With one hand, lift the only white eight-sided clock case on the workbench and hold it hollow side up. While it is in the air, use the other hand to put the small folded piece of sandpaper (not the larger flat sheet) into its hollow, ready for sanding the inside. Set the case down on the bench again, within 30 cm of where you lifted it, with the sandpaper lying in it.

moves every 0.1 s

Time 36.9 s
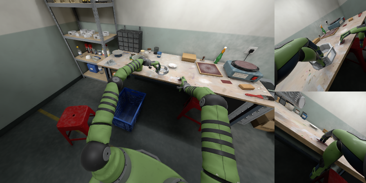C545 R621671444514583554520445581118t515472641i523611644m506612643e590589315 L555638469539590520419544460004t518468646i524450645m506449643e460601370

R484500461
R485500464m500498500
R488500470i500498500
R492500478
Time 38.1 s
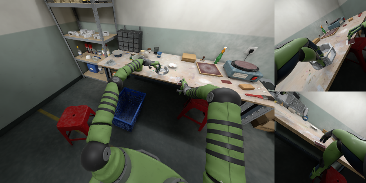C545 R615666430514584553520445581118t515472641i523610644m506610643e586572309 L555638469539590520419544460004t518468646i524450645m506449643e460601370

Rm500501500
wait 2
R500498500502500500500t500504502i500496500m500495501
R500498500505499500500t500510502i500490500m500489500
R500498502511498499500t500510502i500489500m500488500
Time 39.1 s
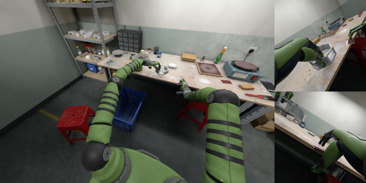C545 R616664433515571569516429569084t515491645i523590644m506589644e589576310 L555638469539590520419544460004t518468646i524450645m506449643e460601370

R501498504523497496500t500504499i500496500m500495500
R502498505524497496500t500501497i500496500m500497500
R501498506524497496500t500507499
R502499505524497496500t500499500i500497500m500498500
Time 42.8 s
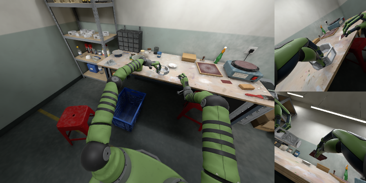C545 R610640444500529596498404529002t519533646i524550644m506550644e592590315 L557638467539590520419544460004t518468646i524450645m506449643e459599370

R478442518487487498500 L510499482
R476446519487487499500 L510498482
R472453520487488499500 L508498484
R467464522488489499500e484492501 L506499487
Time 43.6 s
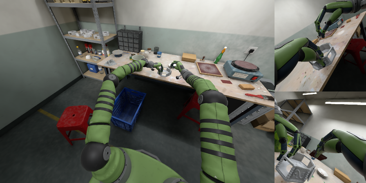C545 R587620459478553582485415550002t519533646i524550644m506550644e583581314 L560638460539590520419544460004t518468646i524450645m506449643e455594369

R466495519493494500500
R475496513495495500500
R485497508
hold
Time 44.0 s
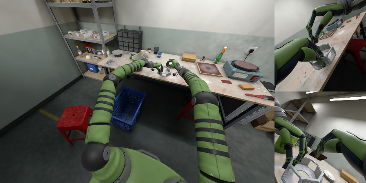C545 R579619464474557578482418554002t519533646i524550644m506550644e580587318 L560638460539590520419544460004t518468646i524450645m506449643e455594369

hold
R499499499
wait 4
R501499498
R501499497
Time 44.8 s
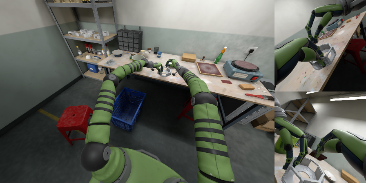C545 R578619464473557578482418554002t519533646i524550644m506550644e579588318 L560638460539590520419544460004t518468646i524450645m506449643e455594369

hold
hold
hold
R500502498499500499500
R499506498497500499500
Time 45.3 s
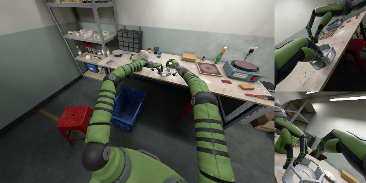C545 R578619464473557578482418554002t519533646i524550644m506550644e580588318 L560638460539590520419544460004t518468646i524450645m506449643e455594369

R498512498496500498500
R496517498495501498500
R496521497496501498500
R495523496497500499500
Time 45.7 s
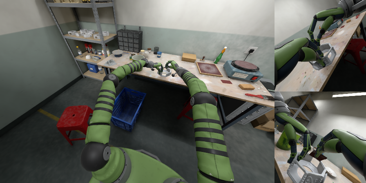C545 R578624464475561575481421558002t519533646i524550644m506550644e578588318 L560638460539590520419544460004t518468646i524450645m506449643e455594369

R496523496
R496521496499500500500
R497517497
R497512497
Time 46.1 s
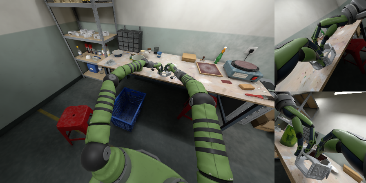C545 R576632463475563574480422560002t519533646i524550644m506550644e578590319 L560638460539590520419544460004t518468646i524450645m506449643e455594369

hold
R500502498
hold
hold
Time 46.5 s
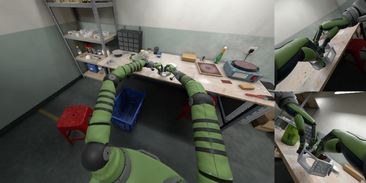C545 R576634463475563574480422560002t519533646i524550644m506550644e578590319 L560638460539590520419544460004t518468646i524450645m506449643e455594369

Rt495494500i499505499m500506499
Rt494486500i499512499m500513499
Rt494485500i499514498m501514499
Rt499492500i500507500m500506500
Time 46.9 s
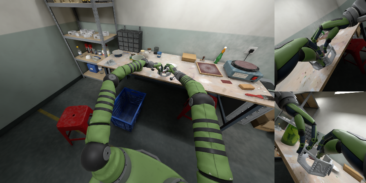C545 R576634463475563574480422560028t513520646i522562643m506563643e578590319 L560638460539590520419544460004t518468646i524450645m506449643e455594369

Rt501498500i501501501m500500501
Rt501501500
Rt501501500
Ri500499500
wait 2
R500499498
R500499497
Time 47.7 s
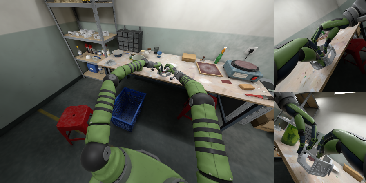C545 R576634463476563574480422560026t515521647i523561644m506561644e578590319 L560638460539590520419544460004t518468646i524450645m506449643e455594369

R501498495
R502497492
R503495489
R504492488
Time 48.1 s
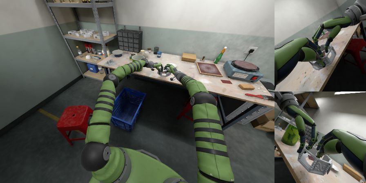C545 R577634461476563574480422560026t515521647i523561644m506561644e578588318 L560638460539590520419544460004t518468646i524450645m506449643e455594369

R504484488
R503477489
R505471483
R509470474
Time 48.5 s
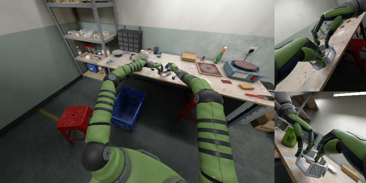C545 R578628458476563574480422560026t515521647i523561644m506561644e579581315 L560638460539590520419544460004t518468646i524450645m506449643e455594369

R514471461e505453476
R518474449e507447469
R520476442e509447464
R521478439e512451461
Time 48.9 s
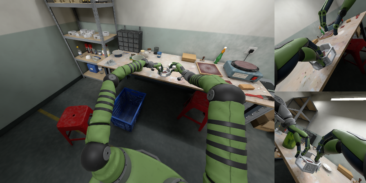C545 R583619441476563574480422559026t515521647i523561644m506561644e581564306 L560638460539590520419544460004t518468646i524450645m506449643e455595369

R519482446e511460465
R514486457
R508491472
R504495485
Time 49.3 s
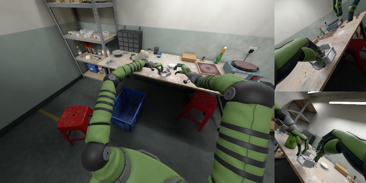C545 R588614428476563574480422560026t515521647i523561644m506561644e584552296 L560638460539590520419544460004t518468646i524450645m506449643e455595370

R502498493 L500498499
hold
hold
hold
L501501500500499500500
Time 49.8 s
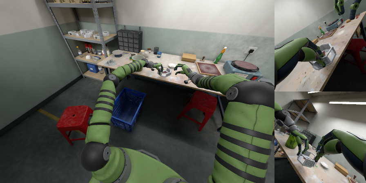C545 R588614427476563574480422560026t515521647i523561644m506561644e584551294 L560638460539590520419544460004t518468646i524450645m506449643e455595370

L503504503500498500500
L506510508500496500500
L509516512501495499500
L510520516501493499500
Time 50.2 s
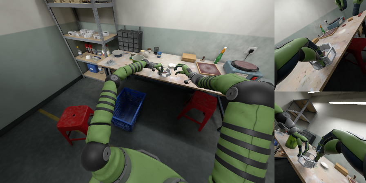C545 R588614427476563574480422560026t515521647i523561644m506561644e584551295 L562641462538590521421544457004t518468646i524450645m506449643e458596370

L512522517501492499500
L512523517500492500500
L512523516500493500500
L509521513500494500500
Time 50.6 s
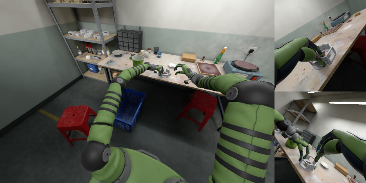C545 R588614427476563574480422560026t515521647i523561644m506561644e584551294 L566649468537590524425544451004t518468646i524450645m506449643e466602370

L507518509501495500500
L503515505
L502512501
L500508500
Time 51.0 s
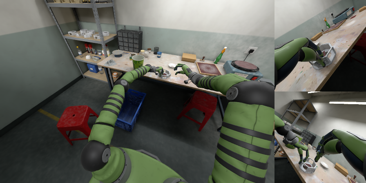C545 R588614427476563574480422560026t515521647i523561644m506561644e584551294 L568655471536590525427544448004t518468646i524450645m506449643e471606370

L500506499
hold
hold
hold
